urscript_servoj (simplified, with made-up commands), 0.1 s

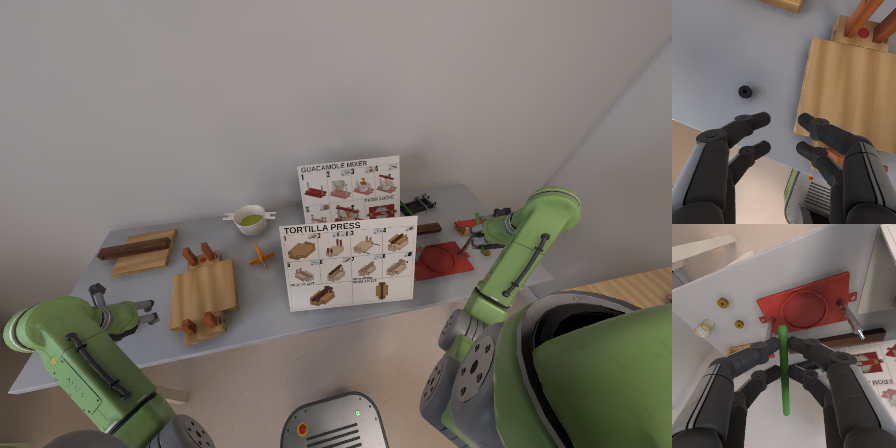R joints 50 6 40 95 86 -164 -41, 422 -535 224, 39 -18 -91, 31 95 -5, 5, tips 18 -11 146, 18 10 146, -18 11 146, -18 -10 146. L joints 41 -34 80 68 46 -113 108, 438 457 129, 38 13 -91, 33 -94 0, 29, tips 18 22 146, 18 -23 146, -18 -23 146, -18 23 146. Torso joints 756. Base. Camera 109 -15 753, 66 -15 -74, -22 -98 0
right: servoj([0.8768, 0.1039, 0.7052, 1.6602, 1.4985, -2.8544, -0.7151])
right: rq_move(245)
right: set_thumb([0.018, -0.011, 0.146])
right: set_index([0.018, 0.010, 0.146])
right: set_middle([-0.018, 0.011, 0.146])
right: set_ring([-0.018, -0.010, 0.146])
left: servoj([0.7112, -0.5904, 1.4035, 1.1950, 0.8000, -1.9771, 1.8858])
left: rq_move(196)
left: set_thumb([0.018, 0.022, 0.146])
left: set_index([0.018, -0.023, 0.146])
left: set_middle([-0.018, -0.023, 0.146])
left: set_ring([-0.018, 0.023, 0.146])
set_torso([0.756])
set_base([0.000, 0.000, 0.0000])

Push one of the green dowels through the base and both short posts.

right: servoj([0.8752, 0.1090, 0.6993, 1.6600, 1.4948, -2.8519, -0.7173])
right: rq_move(255)
right: set_thumb([0.018, -0.002, 0.142])
right: set_index([0.018, -0.003, 0.141])
right: set_middle([-0.018, -0.002, 0.140])
right: set_ring([-0.018, 0.004, 0.140])
left: servoj([0.7082, -0.5881, 1.4025, 1.1930, 0.7976, -1.9764, 1.8876])
left: set_thumb([0.018, 0.023, 0.146])
left: set_ring([-0.018, 0.022, 0.146])
set_base([-0.026, 0.048, 0.0000])
